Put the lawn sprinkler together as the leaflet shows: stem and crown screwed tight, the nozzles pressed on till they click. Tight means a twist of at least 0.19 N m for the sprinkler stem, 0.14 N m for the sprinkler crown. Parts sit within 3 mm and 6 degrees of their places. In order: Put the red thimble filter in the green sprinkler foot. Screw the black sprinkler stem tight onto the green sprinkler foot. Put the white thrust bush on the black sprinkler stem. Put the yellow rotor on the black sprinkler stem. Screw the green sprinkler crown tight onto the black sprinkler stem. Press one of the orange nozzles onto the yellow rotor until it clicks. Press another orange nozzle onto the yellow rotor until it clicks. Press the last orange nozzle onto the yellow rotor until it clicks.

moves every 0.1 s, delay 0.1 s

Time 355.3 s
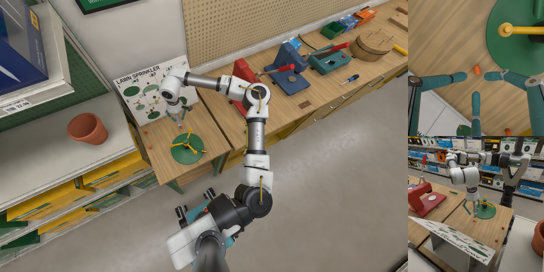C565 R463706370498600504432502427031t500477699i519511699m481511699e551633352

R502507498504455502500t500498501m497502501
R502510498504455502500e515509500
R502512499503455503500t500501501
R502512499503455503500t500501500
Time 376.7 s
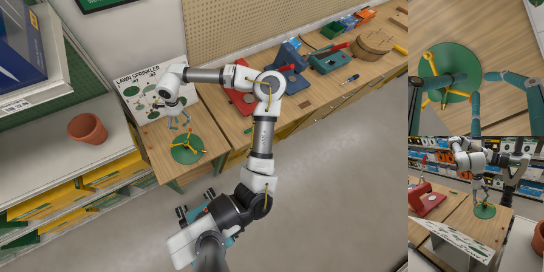C565 R463692356500600499557500583032t500477699i519512699m480511699e549605341

R427512507501551500500e429512501
R428516507501551501500t500499500e429512496
R429520506501551501500e431521496
R431525506501551501500e433530496
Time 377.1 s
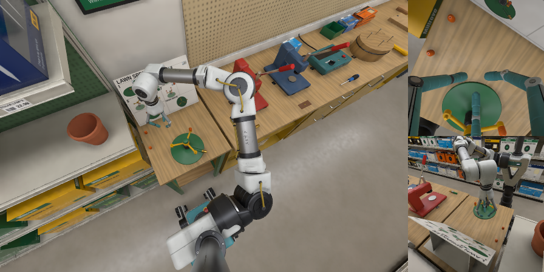C565 R441695359501600499591499541034t500477699i520511699m480512699e527608341

R435532506501551501500
R441539505501551501500e439540494
R454544503501550501500e453542497
R468544502501548501500
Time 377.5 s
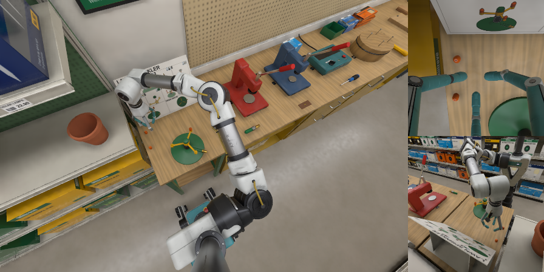C565 R421704362501600499599499488034t500476699i520511699m480512699e506617340

R482533501501535501500
R492518500501521501500
hold
hold
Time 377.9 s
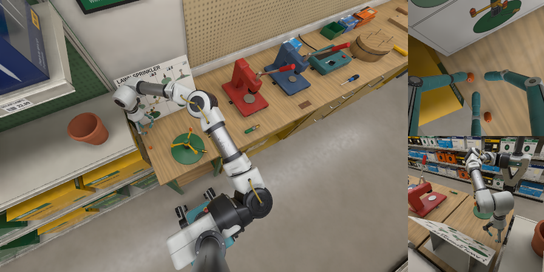C565 R413716363500600499586499448034t500476699i520511699m480512699e498626339

hold
hold
R496508497
R493517496
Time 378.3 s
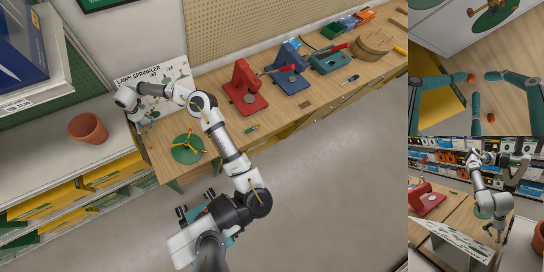C565 R413716363500600500584500446034t500476699i520511699m480512699e498626340

R491523495
R492522495
R495515496
hold
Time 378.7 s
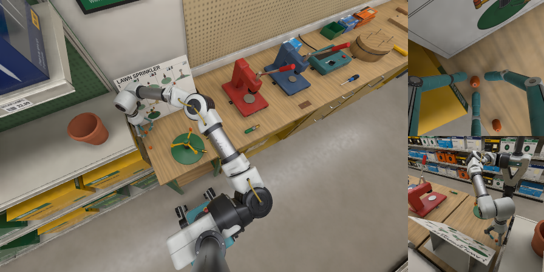C565 R410723362500600500584500446034t500476699i520511699m480512699e496630339

hold
Rt500502500i498499500m502499500
Rt500507500i493496500m507496500
Rt500511500i491495500m509495500
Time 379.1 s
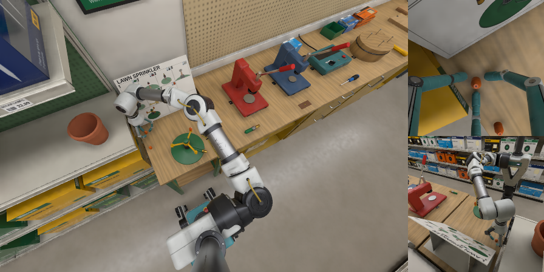C565 R410724362500600500584500446031t500477699i519511699m481511699e495631339

Rt500503500i496498499m504497499
Rt500500501i499500500m501499500
Rt500499500
Rt500505499i495497499m505497499
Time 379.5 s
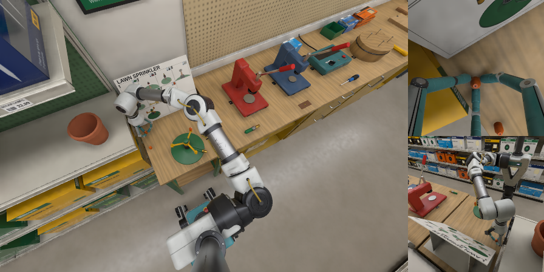C565 R410724362500600500584500446019t500483700i513508699m487507699e495631339

Rt500503500i499499500m501499500
Rt500502499i499499499m502499499
Rt500505498i494496497m507496497
Rt500509496i488493495m512493495
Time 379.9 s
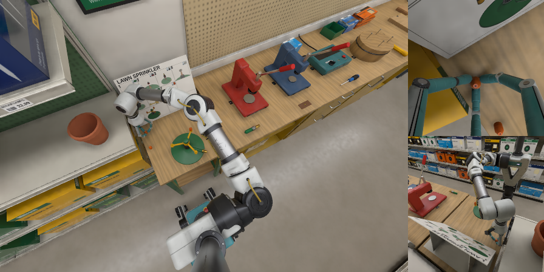C565 R410724362500600500584500446015t500486699i512507699m488507699e495631339

Rt500509497i488493496m512493496
R500498499
R501494499
R503488500
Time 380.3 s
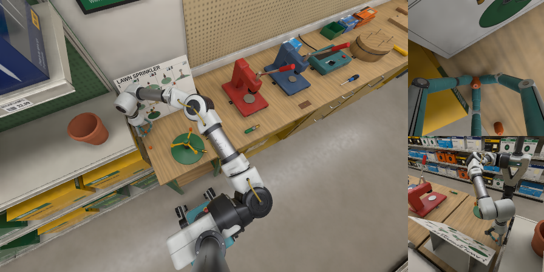C565 R410724362500600500584500446012t500487698i510507698m490506699e495631339

R506480502m511492495
R508476503
R506480502
R504487501
